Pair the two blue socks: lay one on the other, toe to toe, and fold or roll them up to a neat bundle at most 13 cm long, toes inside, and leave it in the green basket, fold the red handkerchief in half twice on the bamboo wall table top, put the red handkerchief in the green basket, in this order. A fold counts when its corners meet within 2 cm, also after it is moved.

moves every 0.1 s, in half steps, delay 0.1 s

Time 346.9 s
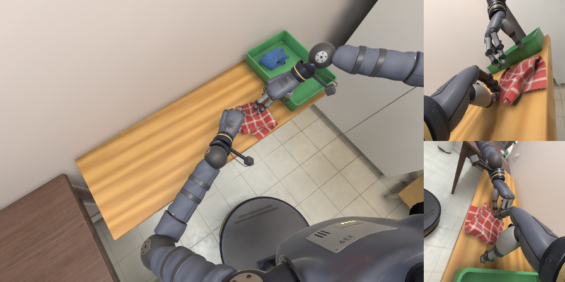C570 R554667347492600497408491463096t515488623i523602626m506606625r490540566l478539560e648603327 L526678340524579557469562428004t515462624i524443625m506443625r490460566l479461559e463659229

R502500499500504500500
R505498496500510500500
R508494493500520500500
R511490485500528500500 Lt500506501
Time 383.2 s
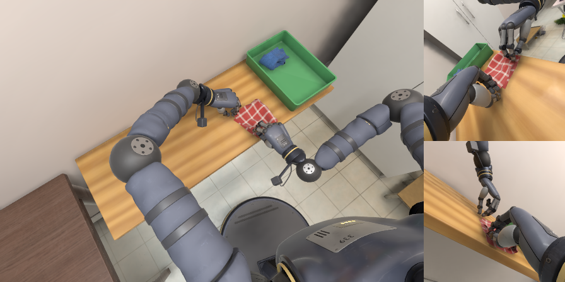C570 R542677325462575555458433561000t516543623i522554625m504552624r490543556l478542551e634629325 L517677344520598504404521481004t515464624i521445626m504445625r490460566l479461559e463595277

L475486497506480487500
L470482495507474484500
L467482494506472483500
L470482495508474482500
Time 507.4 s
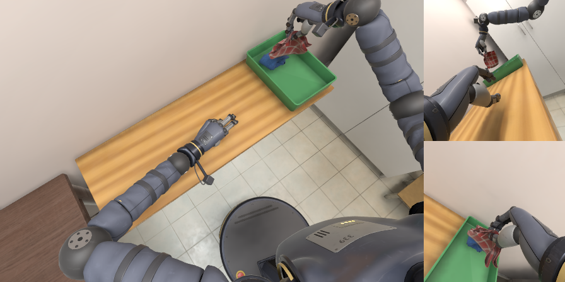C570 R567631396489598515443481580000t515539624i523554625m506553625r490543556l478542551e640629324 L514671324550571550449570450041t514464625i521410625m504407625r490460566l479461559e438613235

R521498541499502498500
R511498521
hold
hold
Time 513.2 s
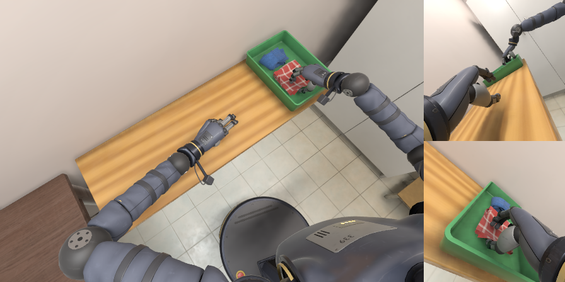C570 R585676375485597520442475578035t515522624i524571625m506571625r490540566l478539559e664653294 L514671324550571550449570450041t514464625i521410625m504407625r490460566l479461559e438613235

R503488497493500494500
R501470497493500494500
R501454497493498494500
R507446497493498494500
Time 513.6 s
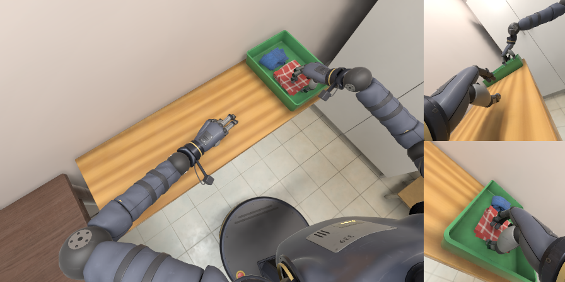C570 R585672374489598514441482579035t515522624i524571625m506571625r490540566l478539560e664651298 L514671324550571550449570450041t514464625i521410625m504407625r490460566l479461559e438613235

R515446494491500495500
R523452493
R525462492497500497500
R517480495497500497500
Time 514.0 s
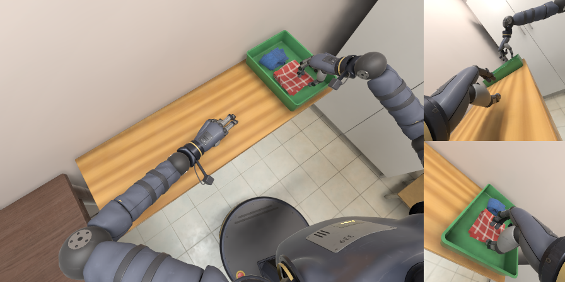C570 R589661373493599510440488579035t515522624i524571625m506571625r490540566l478539560e665645302 L514671324550571550449570450041t514464625i521410625m504407625r490460566l479461559e438613235

R506494498
hold
hold
R485514500500502500500t500504500i500496500m500496500
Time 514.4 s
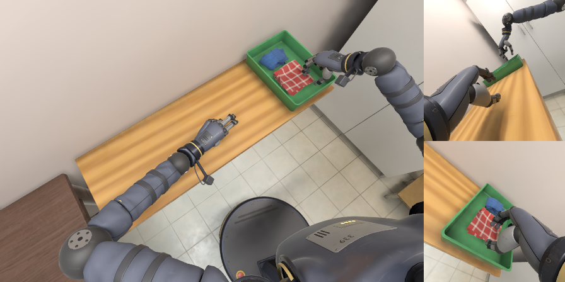C570 R591659372494599508440490580035t515522624i524571625m506571625r490540566l478539560e666644303 L514671324550571550449570450041t514464625i521410625m504407625r490460566l479461559e438613235

R470530499497502499500i500498500m500498500
R461540499497504497500t501515497i499493499m500493498r500500498l501501498
R461542499497504497500t500503500i500499500m500498500r501500500l501500500
R467538498t501511497i499494499m500493498r500500498l500500499
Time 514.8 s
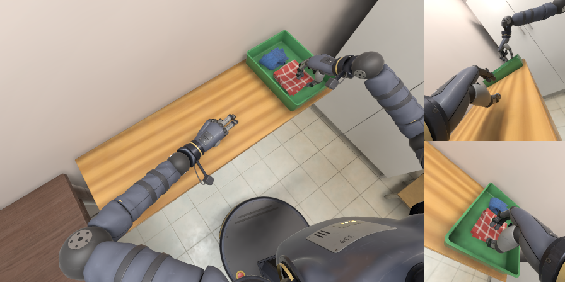C570 R586664372495600507442492581025t516528624i523568625m506568625r490540566l479539559e662647303 L514671324550571550449570450041t514464625i521410625m504407625r490460566l479461559e438613235

R478532498500502500500t499494502i500501501m500502501r500500501l500500501
R487528499500502500500
R491528499
R496528500t500497500
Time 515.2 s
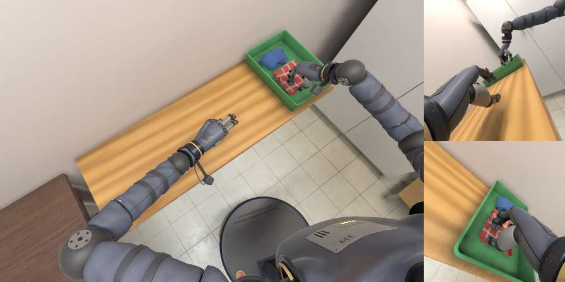C570 R580672371496600506443493582023t515529624i523566626m506566625r490540566l479539559e657650303 L514671324550571550449570450041t514464625i521410625m504407625r490460566l479461559e438613235

R497526499
R497516499
hold
hold
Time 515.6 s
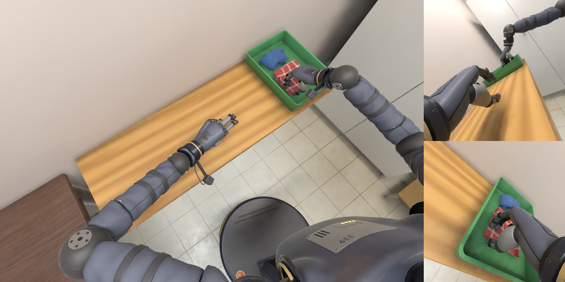C570 R579677371496600506443493582026t515526624i523567626m506567625r490540566l479539560e656652302 L514671324550571550449570450041t514464625i521410625m504407625r490460566l479461559e438613235

hold
R502504499503500501500
R504508498503500503500
R504510498
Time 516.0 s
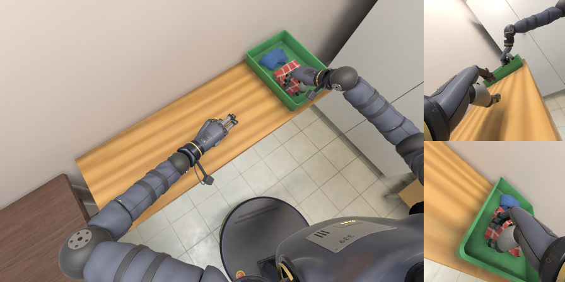C570 R579678371495600507443492582026t515526624i523567626m506567625r490540566l479539560e657652301 L514671324550571550449570450041t514464625i521410625m504407625r490460566l479461559e438613235

R502508499
hold
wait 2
R500508500i498493500m498492500
hold
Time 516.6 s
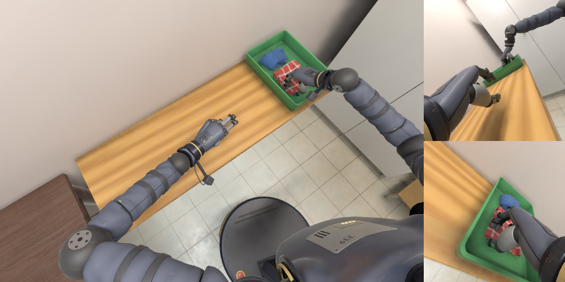C570 R579678371494600507443491582026t515527624i523567626m506567625r490540566l479539560e657653300 L514671324550571550449570450041t514464625i521410625m504407625r490460566l479461559e438613235

hold
hold
hold
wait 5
R499504503491500493500
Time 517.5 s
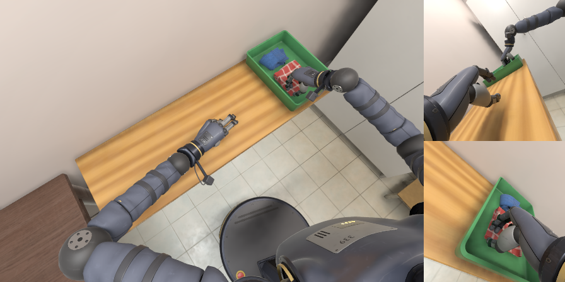C570 R579678371494600507443491582018t515527624i521560626m504560625r490540566l479539560e657653301 L514671324550571550449570450041t514464625i521410625m504407625r490460566l479461559e438613235

R498498505482500488500
R497488503488500492500
R503476501
R510460503505500502500
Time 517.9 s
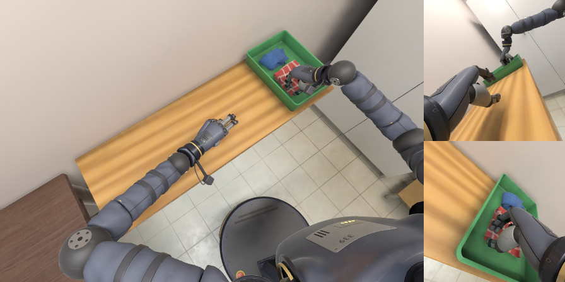C570 R579677371500600499443501582019t515526624i521560626m504559625r490540566l479539560e654651305 L513671324550571550450570450041t514464625i521410625m504407625r490460566l479461559e438613235

R518450508506500504500
R529454514506500504500
R530466516
R518484508503500501500
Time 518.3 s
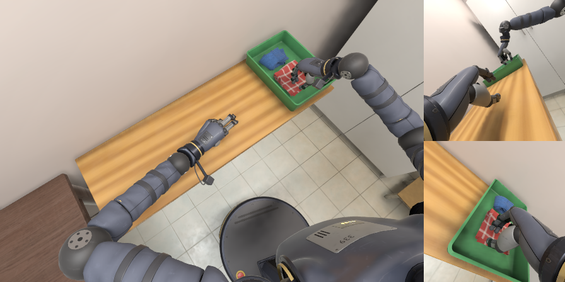C570 R583668373498600503443497582019t515526624i521560626m504559625r490540566l479539560e657647306 L514671324550571550449570450041t514464625i521410625m504407625r490460566l479461559e438613235

hold
hold
R503496501
R508492503501500502500
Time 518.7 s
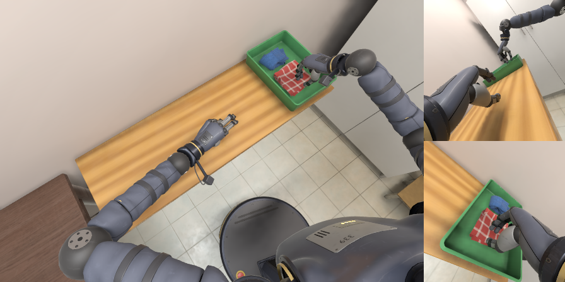C570 R585665374498600504443495582019t515526624i521560626m504559625r490540566l479539560e659647305 L514671324550571550449570450041t514464625i521410625m504407625r490460566l479461559e438613235

R523484508503500503500
R532482511
R523486508
hold
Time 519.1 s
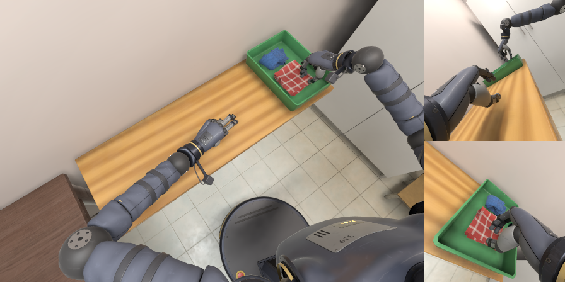C570 R590663376496600505443494582019t515526624i521560626m504559625r490540566l479539560e662645305 L514671324550571550449570450041t514464625i521410625m504407625r490460566l479461559e438613235

R500500500
hold
R501496497i502508500m502509500 L499496498t501515500i503510500m502513500
R509476490501498502500t500491500i502516500m502517500 L498478490495496504500t501525500i503508500m502511500
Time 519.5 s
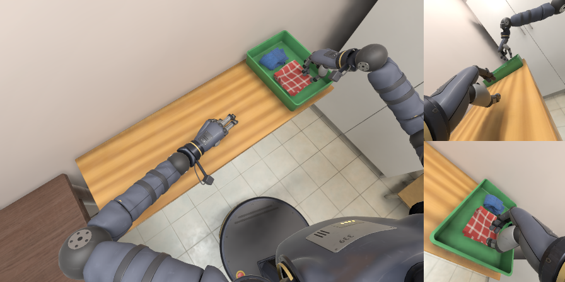C570 R591662376496600505443494582019t515526624i521560626m504559625r490540566l479539560e662644305 L514671324550571550449570450041t514464625i521410625m504407625r490460566l479461559e438613235

R520454481501496502500t500485500i502518500m501520500 L495458478490492508500
R530446468502496499500i501515500m500514500 L495446467489492511500
R534450456502494499500m500507500 L496446465490492508500
R532466457 L500460468491490506500
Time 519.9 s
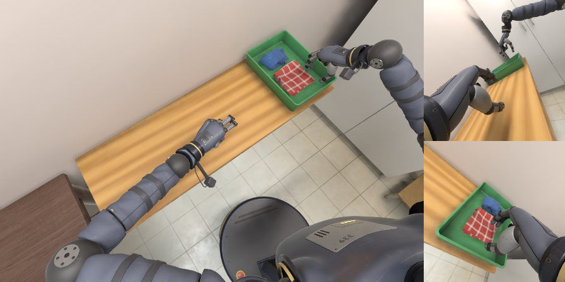C570 R594654372496600506441493580051t515514624i524579626m506580625r490540566l479539560e667641304 L512664320544576548448565444055t515488625i524418625m506417625r490460566l479461559e435609227

R527482461 L506472472491492506500
R524490462500498500500 L507478469491492506500
R525490460501498502500 L506476467491492506500
R536486444501498502500 L505470455490488508500
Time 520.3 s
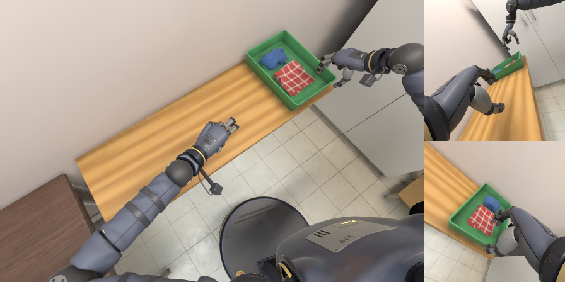C570 R601649363495600507439492579056t515511624i524582626m506582625r490540566l479539560e676638298 L513656313537581545449558436056t515489625i524418625m506417625r490460566l479461559e435612216

R548484431501498502500 L510458444489484509500
R543484435501498502500 L510462446489484509500
R532488450501496502500 L508470460492488507500
R515496474 L501484482
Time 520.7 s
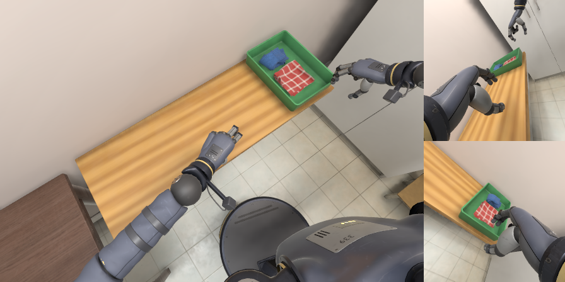C570 R609645350494599508438490578056t515511624i524582626m506582625r490540566l479539560e689630286 L514649302527587542453549427056t515489625i524418625m506417625r490460566l479461559e435613206

hold
L499500503497500499500
hold
hold
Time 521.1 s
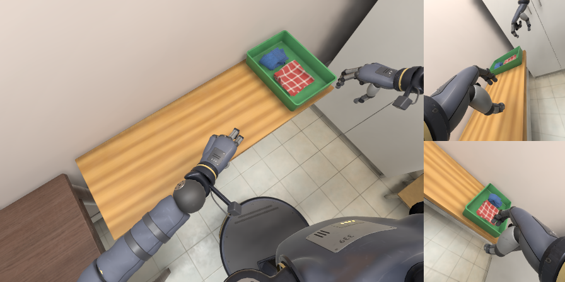C570 R611645347493599508437490577056t515511624i524582626m506582625r490540566l479539560e692628283 L514647299525588540455547424056t515489625i524418625m506417625r490460566l479461559e435611205

hold
hold
hold
hold
hold
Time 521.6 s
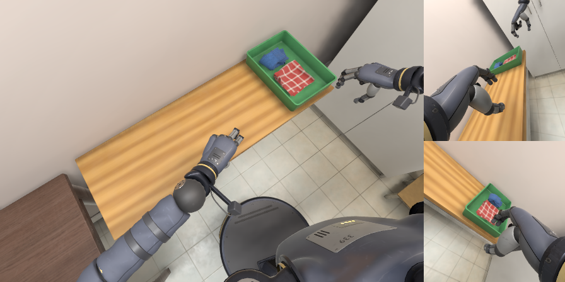C570 R611645347493599508437490577056t515511624i524582626m506582625r490540566l479539560e692628283 L514647299525588540455547424056t515489625i524418625m506417625r490460566l479461559e435611205

hold
R500498500
hold
hold
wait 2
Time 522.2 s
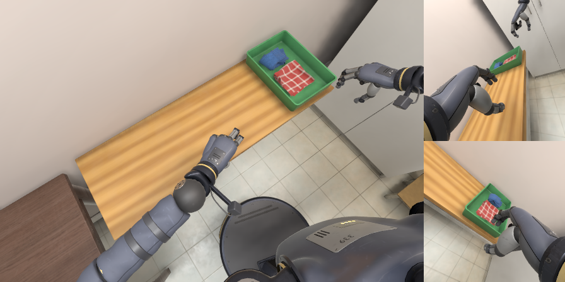C570 R611644347493599508437490577056t515511624i524582626m506582625r490540566l479539560e692628283 L514647299525588540455547424056t515489625i524418625m506417625r490460566l479461559e435611205

hold
hold
hold
hold
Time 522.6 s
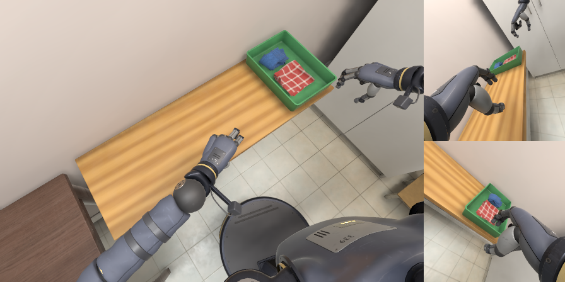C570 R611644347493599508437490577056t515511624i524582626m506582625r490540566l479539560e692628283 L514647299525588540455547424056t515489625i524418625m506417625r490460566l479461559e435611205

done
